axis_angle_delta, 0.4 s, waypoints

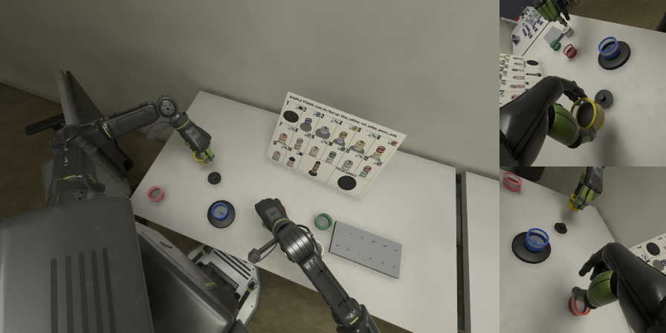R 323 -53 143, 5 12 -99, 47 87 13, 11, tips 15 29 124, 15 66 126, 6 44 74, -10 41 65, -22 39 59. L 387 277 118, 1 0 -100, 0 100 0, 50, tips 15 -15 124, 24 -80 125, 6 -81 125, -10 -41 58, -21 -40 52. Base. Camera 161 -123 877, 35 26 -90, 59 -81 0

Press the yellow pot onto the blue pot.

right position: 3.4 -10.0 0.9; rotation: -0.14 0.07 -0.99 10.5; gripper: 1.1; thumb: 0.0 0.0 0.0; index: 0.0 0.0 0.0; middle: 0.0 0.0 0.1; ring: 0.0 -0.1 0.1; little: 0.0 0.0 0.0
left position: -5.1 -8.0 1.2; rotation: 0.00 0.05 -1.00 11.8; gripper: 3.5; thumb: 0.2 -2.7 -0.6; index: -0.2 1.5 -0.2; middle: 0.0 1.3 -0.3; ring: -0.1 -0.2 -0.2; little: 0.0 0.0 -0.1
base: 0.0 0.0 0.0
